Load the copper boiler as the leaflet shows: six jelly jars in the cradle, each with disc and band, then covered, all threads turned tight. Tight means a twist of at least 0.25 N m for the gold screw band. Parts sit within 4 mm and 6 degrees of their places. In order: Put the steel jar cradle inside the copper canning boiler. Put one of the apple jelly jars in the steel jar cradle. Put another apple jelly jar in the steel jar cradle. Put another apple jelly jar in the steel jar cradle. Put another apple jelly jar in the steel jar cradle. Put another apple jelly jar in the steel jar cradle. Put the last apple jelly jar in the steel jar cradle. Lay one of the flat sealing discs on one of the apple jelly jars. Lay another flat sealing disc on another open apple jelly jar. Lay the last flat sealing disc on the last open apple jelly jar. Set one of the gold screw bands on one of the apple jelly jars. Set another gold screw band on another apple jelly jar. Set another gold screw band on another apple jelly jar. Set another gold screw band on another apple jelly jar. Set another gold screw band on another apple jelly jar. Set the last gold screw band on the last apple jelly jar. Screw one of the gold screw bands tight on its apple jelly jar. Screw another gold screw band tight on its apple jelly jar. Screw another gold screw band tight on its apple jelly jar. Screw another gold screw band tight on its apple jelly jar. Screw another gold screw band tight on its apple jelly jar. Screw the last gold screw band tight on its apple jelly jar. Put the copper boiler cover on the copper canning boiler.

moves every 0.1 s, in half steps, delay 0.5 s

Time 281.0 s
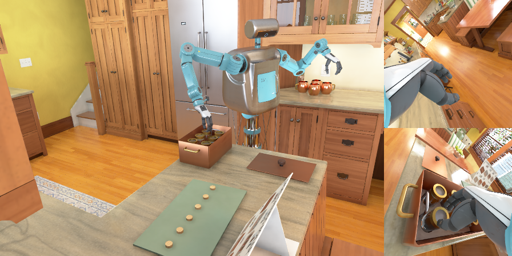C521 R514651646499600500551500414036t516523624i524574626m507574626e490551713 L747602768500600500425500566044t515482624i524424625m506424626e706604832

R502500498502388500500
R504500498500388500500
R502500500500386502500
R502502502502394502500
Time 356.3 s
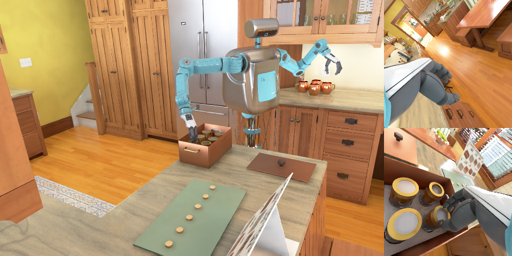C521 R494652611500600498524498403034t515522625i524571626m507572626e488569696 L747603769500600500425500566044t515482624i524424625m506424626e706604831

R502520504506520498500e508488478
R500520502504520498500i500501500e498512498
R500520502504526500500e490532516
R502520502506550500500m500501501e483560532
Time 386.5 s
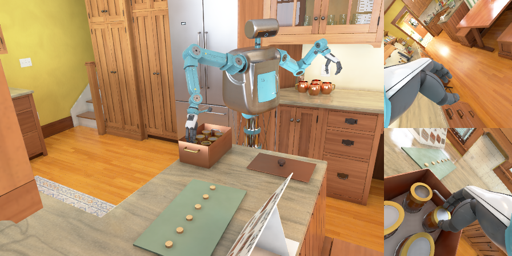C521 R494653611500600498446498416034t514522624i524571625m506571625e500547674 L747603769500600500425500566044t515482624i524424625m506424626e706604832

R504524502504576496500i499502500m501501501
R506530500504554496500i499502500
R508532498504544496500m501500501
R506534498502544494500
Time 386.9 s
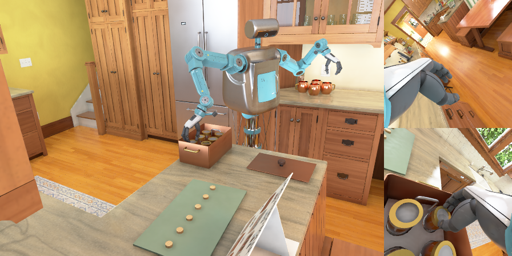C521 R494653611499600498407498462034t515522624i524571626m506572625e502550669 L747603769500600500425500566044t515482624i524424625m506424626e706604832

R506534498502558494500m500499502
R506534500502574494500t504502500i500503501
R506534500500584494500
R508534500500582494500
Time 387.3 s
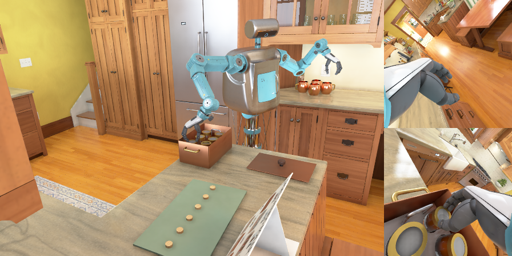C521 R494653611498600499401498511035t514522624i524571625m507573625e503560663 L747603769500600500425500566044t515482624i524424625m506424626e706604832

R508528498500568494500i500504501
R508520496498552494500t504503499
R508514496498542496500
R506508496498538496500t503502500m499499502
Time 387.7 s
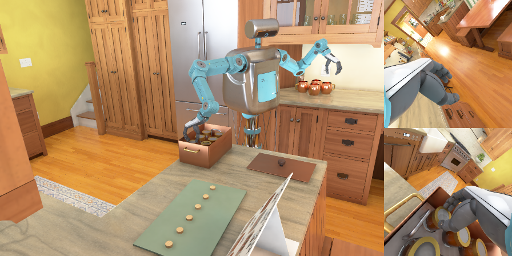C521 R494653611498600500416498554035t514522624i523570625m507572625e506568659 L747603769500600500425500566044t515482624i524424625m506424626e706604832

R504506496496524498500i500503501m499498502
R502508498496510498500t500501500i500501500
R504508498t498499500i500498499
Rt497499500i500497499m500498500
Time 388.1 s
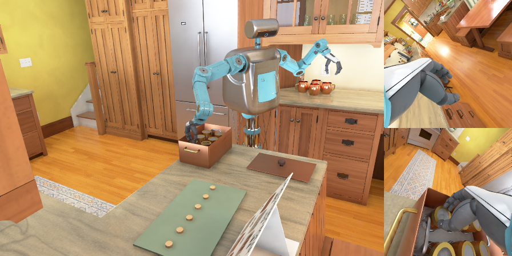C521 R494653611499600501451498587035t517522624i523572625m507573625e511578654 L747602769500600500425500566044t515482624i524424625m506424626e706604832

Rt498499500
hold
R502502496m499498499
R502494496m499497499
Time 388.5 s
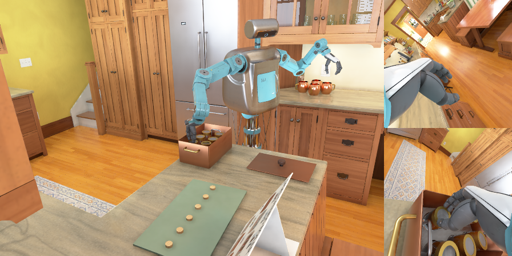C521 R494653612500600501460499592034t518524624i523574626m506572627e512579654 L746602769500600500425500566044t515482624i524424625m506424626e706604832

R502482496
R500472500m500501500
R500478502
hold
hold
